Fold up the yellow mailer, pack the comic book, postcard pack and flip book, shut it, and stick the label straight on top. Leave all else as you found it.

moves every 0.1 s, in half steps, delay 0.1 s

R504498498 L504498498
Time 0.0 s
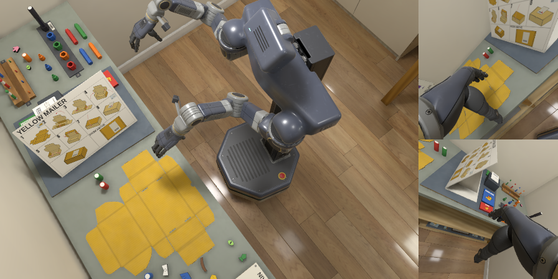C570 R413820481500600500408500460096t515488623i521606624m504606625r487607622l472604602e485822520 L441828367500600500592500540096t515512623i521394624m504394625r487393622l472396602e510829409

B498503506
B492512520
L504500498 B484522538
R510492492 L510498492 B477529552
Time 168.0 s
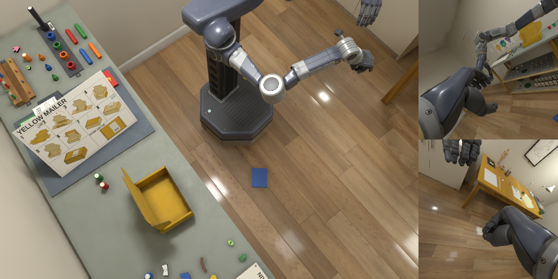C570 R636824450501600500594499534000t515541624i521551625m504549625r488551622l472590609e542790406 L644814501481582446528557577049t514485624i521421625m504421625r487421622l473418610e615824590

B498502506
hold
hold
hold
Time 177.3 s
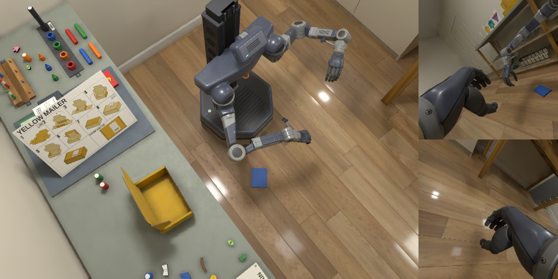C570 R607996429501600500595499530039t514520624i521574625m504574625r488574622l472577610e511941392 L644940504482582445526557578049t514485624i521421625m504421625r487421622l473418610e613950593

R459576467500506500500t500497500i500502500m500502500r500503500l500502500
R457576467500506500500t500489500i500510500m500510500r500511500l500510500e452534505
R457576467500508500500t500497500i500502500m500502500r500502500l500503500
R457574467500508500500t500490500i499510500m500510500r500510500l501507499
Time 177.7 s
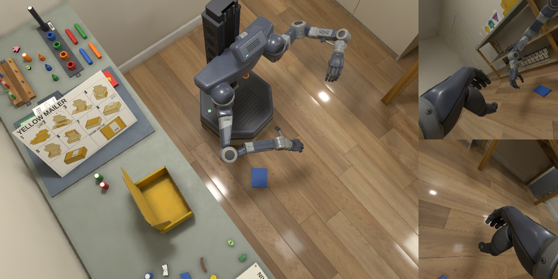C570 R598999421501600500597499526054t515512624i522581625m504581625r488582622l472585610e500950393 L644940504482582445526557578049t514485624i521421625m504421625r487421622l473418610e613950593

R455574467500508500500t500498500i499502500m500502500r500502500l500502499
R456574469500508500500t500490500i500510500m500510500r500510500l500510497
R456576469498508500500t500497500i500503500m500503500r500502500l500501500e462528517
R454574469500508500500t500489500i500511500m500511500r500510500l500506498
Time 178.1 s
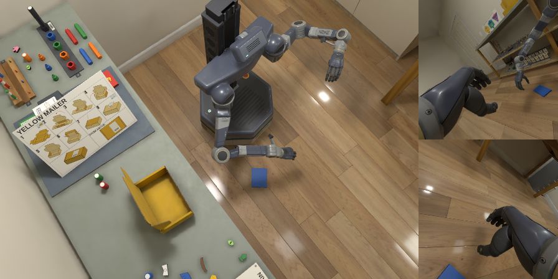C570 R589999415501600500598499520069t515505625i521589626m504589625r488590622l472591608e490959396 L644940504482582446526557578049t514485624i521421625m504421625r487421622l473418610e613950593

R451572467500510500500t500496500i500503500m500503500r500503500l500501500
R452572469500512500500t500489500i500511500m500511500r500510500l500508497
R450570469500510500500t500496500i500504500m500504500r500505500l500504498
R448570469500510500500t500490498i500508499m500511500r500509500l500510495e470520520
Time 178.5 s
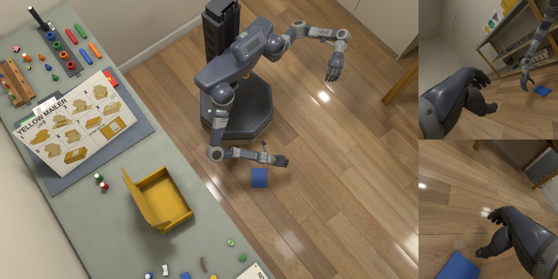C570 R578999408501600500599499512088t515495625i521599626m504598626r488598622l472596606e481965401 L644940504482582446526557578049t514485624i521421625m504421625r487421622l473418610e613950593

R446568469500512500500t500496499m500505500l500506497e470520520
R442564469500512500500t500490496i500511495m500510497r500510497l500508495e468522524
R438560469500512500500t500497499i500504498m500502499r500504499l500502499
R438560469498514500500t500491495i500512494m500509495r500510495l500507495
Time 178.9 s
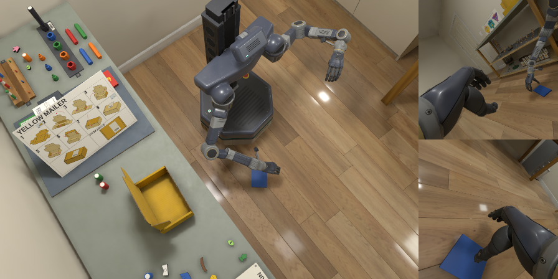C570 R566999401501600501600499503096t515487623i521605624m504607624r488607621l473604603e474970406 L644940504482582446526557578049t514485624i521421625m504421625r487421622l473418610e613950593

R442560469498512500500t500496498i500509496m500504499r500504498l500504498
R454556477500508502500t500493496i500511494m500508496r500507496l500507495
R470550484500506500500i500509495l499506495
R486540494
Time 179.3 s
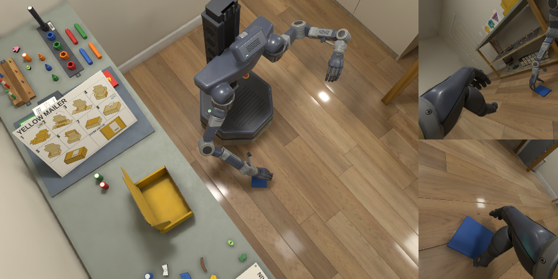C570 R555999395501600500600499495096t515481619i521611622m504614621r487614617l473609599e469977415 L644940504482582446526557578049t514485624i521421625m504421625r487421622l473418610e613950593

R496532498
R500518500i501505497
hold
hold
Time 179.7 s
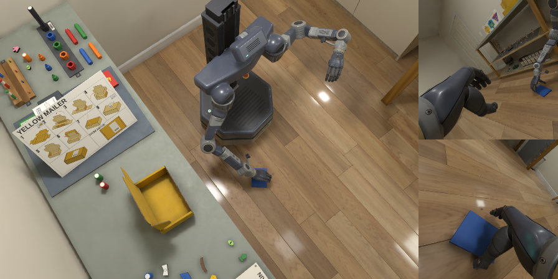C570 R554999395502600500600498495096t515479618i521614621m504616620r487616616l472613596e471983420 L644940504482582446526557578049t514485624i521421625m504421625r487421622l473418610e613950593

Ri500504497
Ri500504497
R502498498i500504497
Ri500504497
R500498498i500504497
Ri500504497
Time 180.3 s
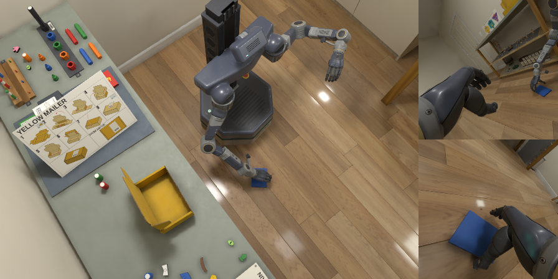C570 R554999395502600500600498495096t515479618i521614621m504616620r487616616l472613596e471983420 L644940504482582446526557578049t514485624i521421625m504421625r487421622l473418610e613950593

hold
R500500500
R502508500
R506520502
R506532502
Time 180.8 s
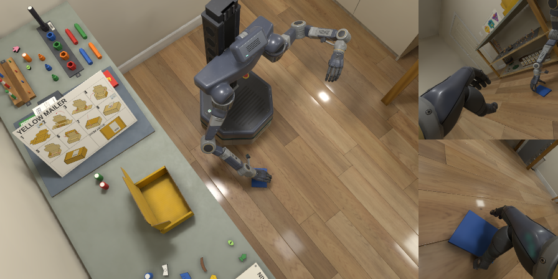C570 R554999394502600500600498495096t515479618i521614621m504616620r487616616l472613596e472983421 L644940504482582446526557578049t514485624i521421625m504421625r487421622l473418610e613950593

R504544502
R502544500
R500534502
R500520500
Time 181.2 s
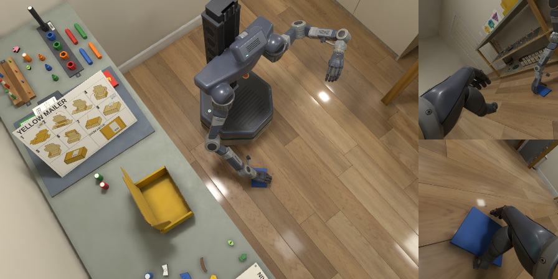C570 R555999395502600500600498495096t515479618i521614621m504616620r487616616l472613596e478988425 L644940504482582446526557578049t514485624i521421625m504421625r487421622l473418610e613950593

R500508500500502500500
Ri501504497
R498502500t500501501i500497501r500496503l500497503
R498502500500500502500t500507503i500494502m500499501
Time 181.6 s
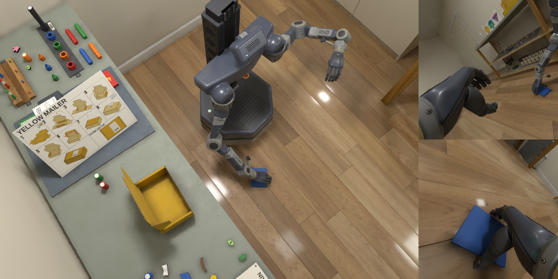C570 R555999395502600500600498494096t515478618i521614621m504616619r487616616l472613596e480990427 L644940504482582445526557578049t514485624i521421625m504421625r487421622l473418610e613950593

Rt501513504i500491503m500497501
R498502500t501516505i500491503m500496501
Rt500515504i500488504r500496502l500495503
Rt500514504
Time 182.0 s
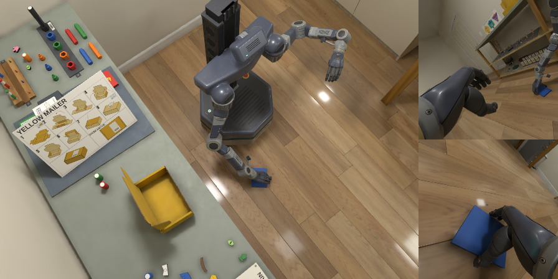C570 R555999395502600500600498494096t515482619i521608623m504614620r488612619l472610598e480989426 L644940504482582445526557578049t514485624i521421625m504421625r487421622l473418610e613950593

R496504500t500514504i500488504m500498501r500493502l500494504
R496504500t500514504m500498501
Rm500498501r500496501
R498504500t500514503i499488503m500498501r500498500l500498501
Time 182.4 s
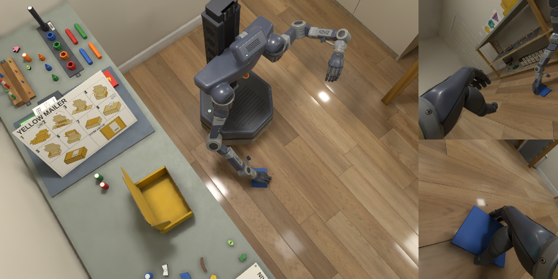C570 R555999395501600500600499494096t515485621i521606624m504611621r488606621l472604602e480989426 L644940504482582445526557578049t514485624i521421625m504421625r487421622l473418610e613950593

hold
hold
Ri499487504m500497501r500498500
hold
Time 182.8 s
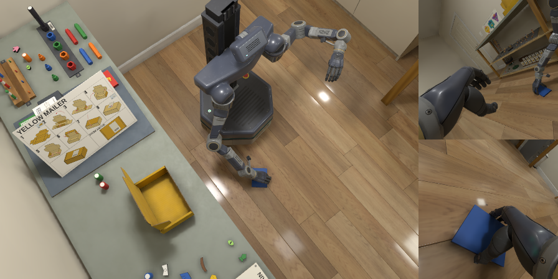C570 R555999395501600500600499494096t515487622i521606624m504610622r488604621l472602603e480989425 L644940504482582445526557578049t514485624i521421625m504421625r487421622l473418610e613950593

Rr500496501
hold
hold
hold
hold
hold
hold
Rt498512502
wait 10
Rt497511502i500487503
hold
hold
hold
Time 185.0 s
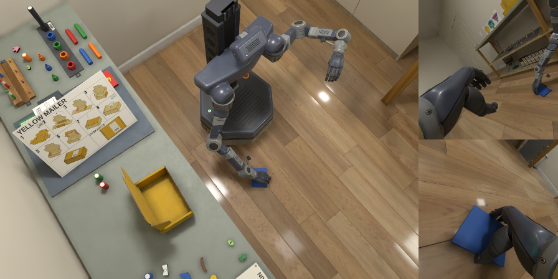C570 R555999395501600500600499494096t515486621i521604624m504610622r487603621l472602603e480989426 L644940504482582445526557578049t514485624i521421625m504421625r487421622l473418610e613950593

hold
R496500502t497512503m500496502r501496501l501499501e498496494
R496498502
R498498500
Rt500513503r500496501l500499501
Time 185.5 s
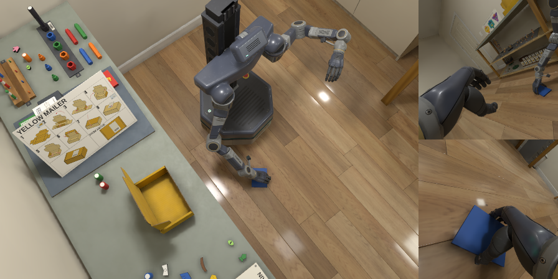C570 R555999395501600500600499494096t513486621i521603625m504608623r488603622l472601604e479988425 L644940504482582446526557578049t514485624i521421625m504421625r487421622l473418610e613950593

hold
R498498500
R498492500t501513503i499488503
R500486500
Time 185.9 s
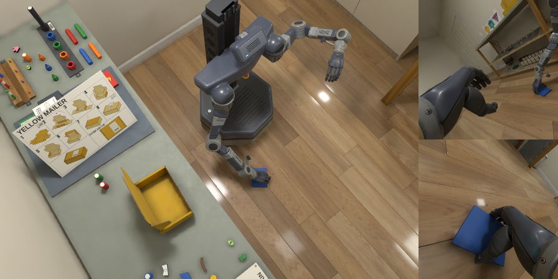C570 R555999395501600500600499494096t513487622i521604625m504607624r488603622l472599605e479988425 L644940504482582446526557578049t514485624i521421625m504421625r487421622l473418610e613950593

R502472500
R500458498
R500444498e465464465
R500438500e467456458
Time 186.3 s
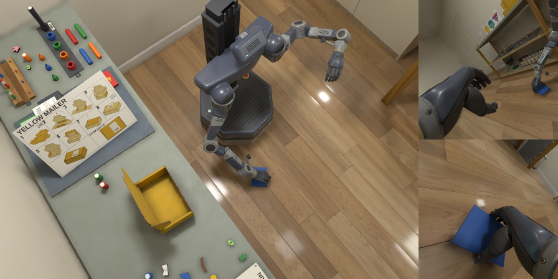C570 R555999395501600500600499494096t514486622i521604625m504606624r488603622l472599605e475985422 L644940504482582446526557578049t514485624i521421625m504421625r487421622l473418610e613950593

R500450502e475462466
R500466500
R500484500t501513503r500496501
R500494500
